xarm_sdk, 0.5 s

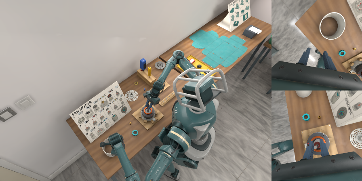R 349 18 925, 13 43 -89, 96 -27 1, 21. L 320 414 961, 0 0 -100, 39 -92 0, 43. Base. Camera -11 625 2147, 35 -46 -82, -83 -56 -4
right.set_servo_cartesian([349.5, 18.2, 925.4, 179.6, -26.8, 74.8])
right.set_gripper_position(162)
left.set_servo_cartesian([320.3, 413.9, 960.8, -179.9, 0.0, 22.8])
left.set_gripper_position(330)
base.move(0.0, 0.0, 0.0)

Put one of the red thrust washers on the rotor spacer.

right.set_servo_cartesian([349.5, 18.2, 908.2, 179.5, -26.8, 74.8])
right.set_gripper_position(152)
left.set_servo_cartesian([320.2, 413.9, 960.6, -179.9, 0.1, 22.8])
base.move(-0.1, -0.1, 0.0)
